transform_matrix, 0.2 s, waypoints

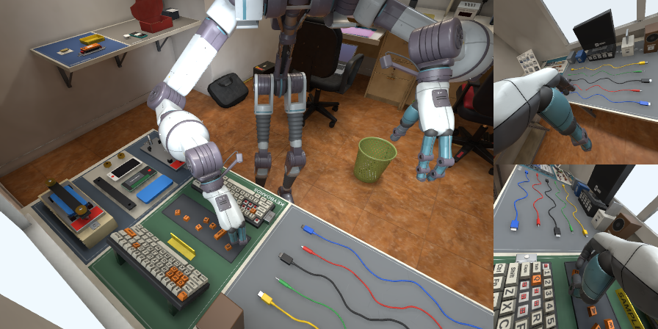R 752 -276 22, -3 11 -99, 96 28 0, 6, tips 24 39 133, 27 77 135, 9 54 92. L 731 162 290, 0 0 -100, -100 0 0, 119, tips 21 14 152, 30 -130 154, 6 -130 154. Base. Camera 1177 -274 722, -71 5 -70, 8 100 -1
right matrix: -0.276 0.961 -0.032 0.752 0.954 0.278 0.111 -0.276 0.116 0.000 -0.993 0.022; gripper: 0.006; thumb: 0.024 0.039 0.133; index: 0.027 0.077 0.135; middle: 0.009 0.054 0.092
left matrix: 0.000 -1.000 0.000 0.731 -1.000 0.000 0.000 0.162 0.000 0.000 -1.000 0.290; gripper: 0.119; thumb: 0.021 0.014 0.152; index: 0.030 -0.130 0.154; middle: 0.006 -0.130 0.154
base: 0.000 0.000 0.000

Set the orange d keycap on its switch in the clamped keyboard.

right matrix: -0.276 0.961 -0.032 0.751 0.954 0.278 0.110 -0.276 0.115 0.000 -0.993 0.020; index: 0.027 0.078 0.135; middle: 0.009 0.054 0.093
